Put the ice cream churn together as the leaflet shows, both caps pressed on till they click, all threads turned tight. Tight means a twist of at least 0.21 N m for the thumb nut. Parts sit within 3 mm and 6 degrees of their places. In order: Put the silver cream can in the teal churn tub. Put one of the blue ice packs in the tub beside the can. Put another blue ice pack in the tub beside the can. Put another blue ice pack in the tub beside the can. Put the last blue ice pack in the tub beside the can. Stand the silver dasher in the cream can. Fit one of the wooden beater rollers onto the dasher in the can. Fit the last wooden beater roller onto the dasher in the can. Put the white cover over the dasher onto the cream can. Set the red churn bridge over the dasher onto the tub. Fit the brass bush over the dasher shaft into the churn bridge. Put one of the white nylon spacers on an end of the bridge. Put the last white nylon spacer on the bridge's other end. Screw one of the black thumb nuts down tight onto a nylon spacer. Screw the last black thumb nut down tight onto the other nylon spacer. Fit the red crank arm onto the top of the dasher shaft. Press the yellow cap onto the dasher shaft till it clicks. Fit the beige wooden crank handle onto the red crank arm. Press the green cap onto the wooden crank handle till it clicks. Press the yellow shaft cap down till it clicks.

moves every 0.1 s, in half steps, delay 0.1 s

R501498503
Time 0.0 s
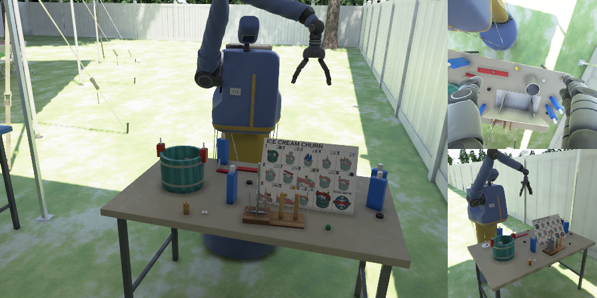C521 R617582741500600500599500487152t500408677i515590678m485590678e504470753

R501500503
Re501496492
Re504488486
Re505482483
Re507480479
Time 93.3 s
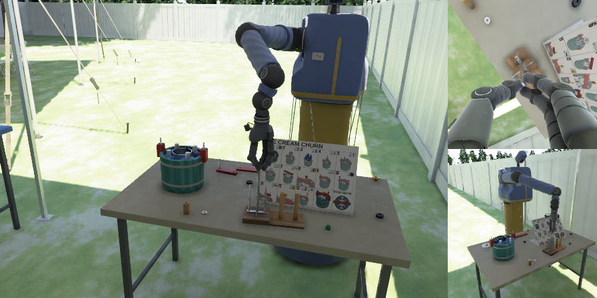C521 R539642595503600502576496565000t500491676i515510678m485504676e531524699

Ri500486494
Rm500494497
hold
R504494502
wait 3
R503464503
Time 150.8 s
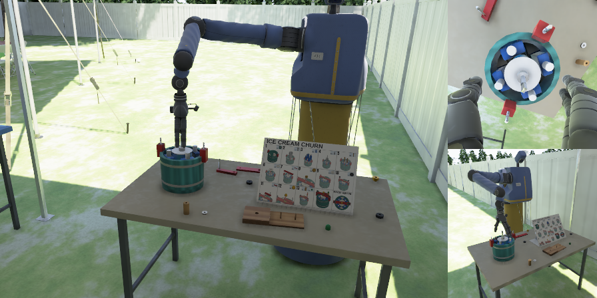C521 R453641676501600497505496400152t500407677i515590678m485590678e465519782

R513446506500484500500t500513500i500488500m500488500
R526440511500474500500m500488500
R540452518502468501500t500510499i500490499m500490499
R548472521502464501500t500508499i500490499m500489499e501482507
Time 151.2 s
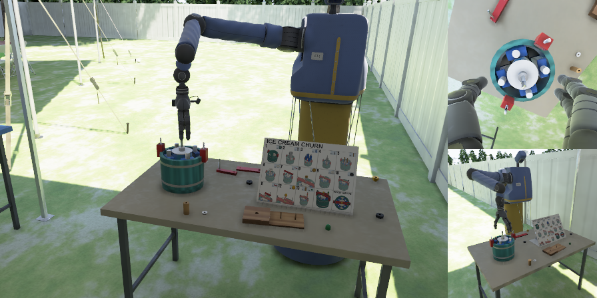C521 R456632677502600497519496402136t500419677i515578679m485577678e464516784

R550488520502462501500t500507500i500489500m500489500
R551502523503462499500t500506500i500488500m500488500
R551508523503464499500t500507500i500488500m500487500
R551514523501464498500t500507500i500488500m500488500
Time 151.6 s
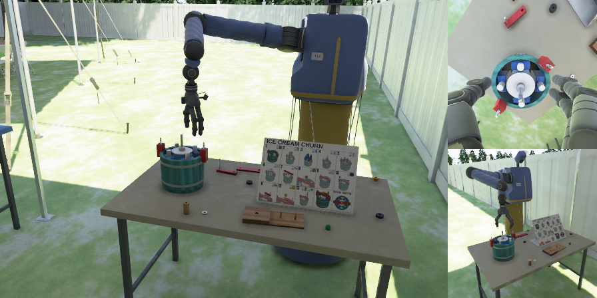C521 R466630682502600498545498411113t500428677i515564678m485564678e464513787

R552516521500462500500t500508500i500488500m500488500
R552520521500462500500t500509500i500488500m500488498e500500500
R552522521500462500500t500509500i500488495m500488493e500500500
R550520520501462498500t500510500i500488490m500488488
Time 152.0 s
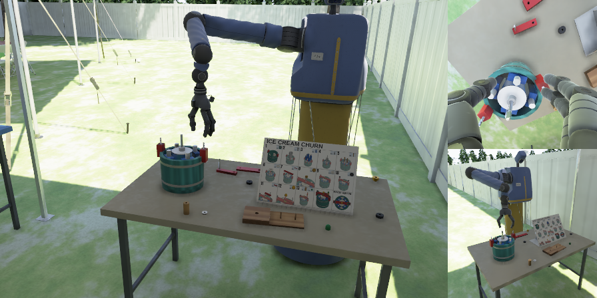C521 R477635686502600498568498427088t500439677i515550678m485548677e464513789

R550520520501464498500t500510500i500487483m500489485
R550522520500464500500t500510499i500496492m500496492
R549524522500464500500t500512491i500497492m500497494
R549522522500462500500t500512486
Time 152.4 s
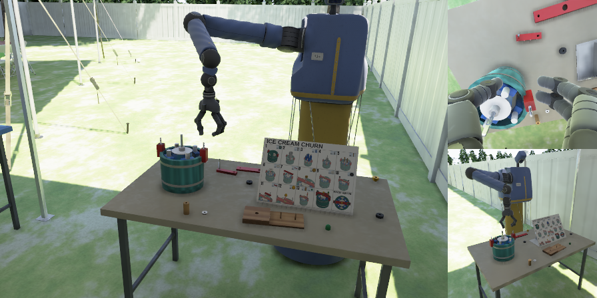C521 R487640690502600499585498448062t500451676i515536664m485536662e463514789

R549522522500462500500t500511486i500499500m500499500
R552520521500464500500t500507498i500497499m500497499e502502490
R552522521500464500500t500497504i500499500m500500499e503502488
R550520520500462500500t500499499i500500499e499520493
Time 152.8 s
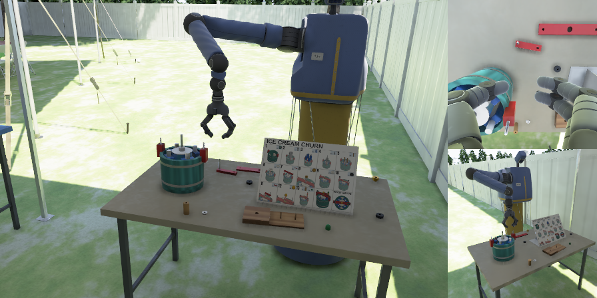C521 R497646694501600500596499473047t500464664i515534661m485533660e464515788

R551522523500462500500t500502496i500499499m500500499e496536498
R549522522500464500500t500502494i500501499m500501500e498530495
R549524522500464500500i500501500
R550520520500462500500t500500497
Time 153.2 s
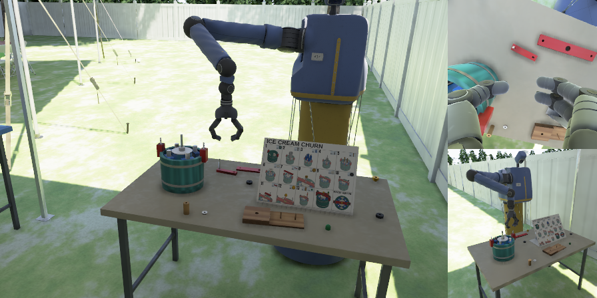C521 R507651698501600500600499500047t500464660i515534660m485534659e463519786

R552522521501462498500
R550522520500464500500
R549522522500464500500e501526487
R549522522500462500500e500540491
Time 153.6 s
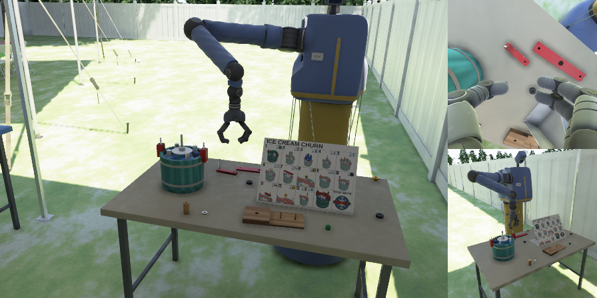C521 R517656702500600501596499527048t500464658i515535660m485534660e464521783

R552522521500462500500
R552524521500464500500
R552522521500464500500
R550522520498462499500
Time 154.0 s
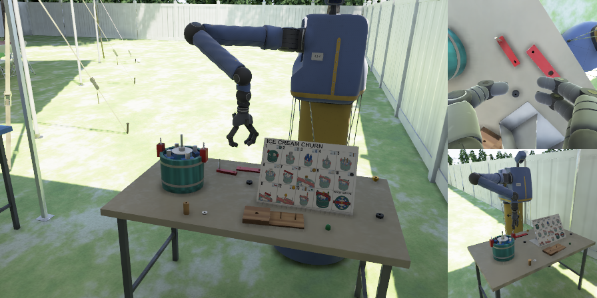C521 R528662707500600501585500552048t500464658i515535660m485534660e465527779

R549524522501462498500
R548526521500464500500e509514474
R548528521500464500500e511514470
R550530520498462499500e509520474
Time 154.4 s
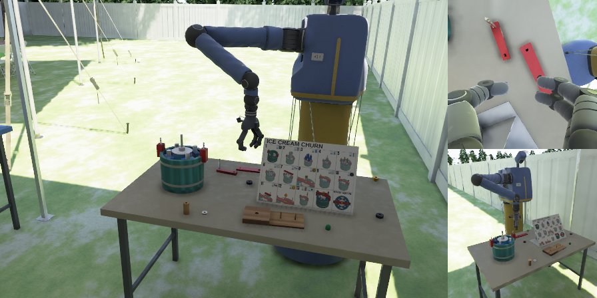C521 R538668711500600501568500574048t500464658i515535660m485534660e467529773

R550532520500462500500e510524472
R548540521500464500500e511528470
R544546519500464500500e510538472
R538558517498464499500e505562489
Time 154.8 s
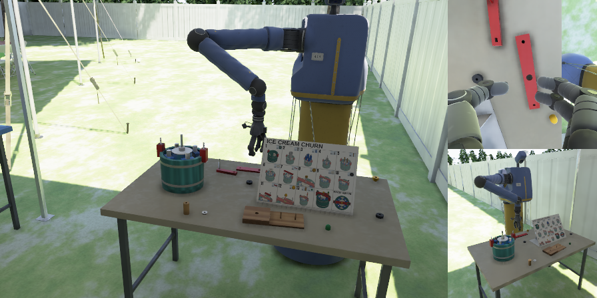C521 R548676715500600501545500589048t500464658i515535660m485534660e470534765

R534572517501466498500e504580495
R520562509498476499500
R511550505498488499500
R505530502
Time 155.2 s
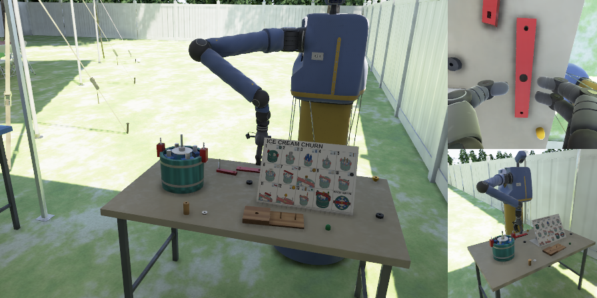C521 R553690717500600500525500597048t500464658i515535660m485534660e472546761

hold
R503498499
R502498501
R502498501
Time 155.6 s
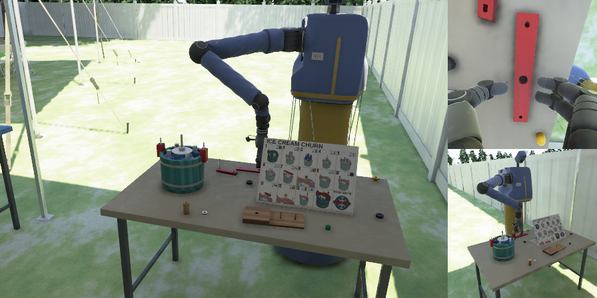C521 R553693717500600500525500597048t500464658i515535660m485534660e472549761

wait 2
R502500501
R504504502
R504508502
R502510501
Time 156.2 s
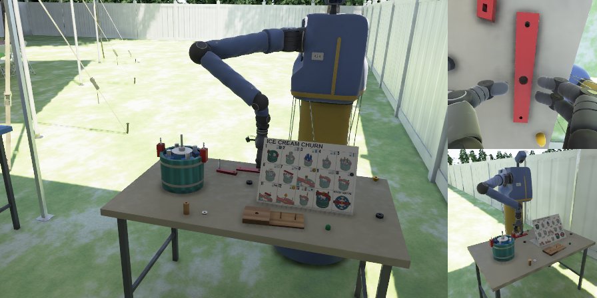C521 R553693717500600500525500597048t500464658i515535660m485534660e472550761

R502510501
R503510503
R503508503
R504508502
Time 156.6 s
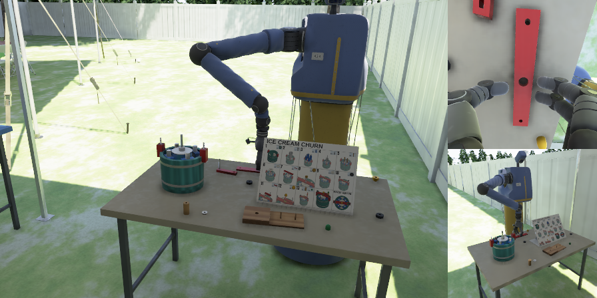C521 R553696717500600500525500597048t500464658i515535660m485534660e473552761

R502508501
R502510501
R502510501
R504508502
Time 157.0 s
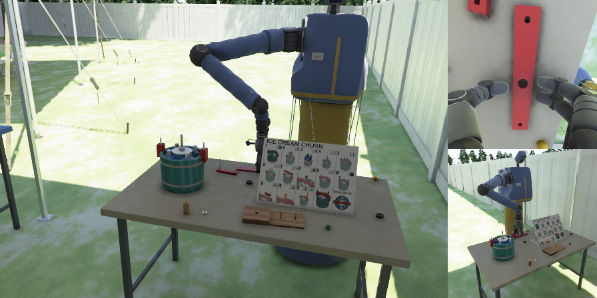C521 R553698717500600500525500597048t500464658i515535660m485534660e473553761

R502508501
R502510501
R502510501
R502508501
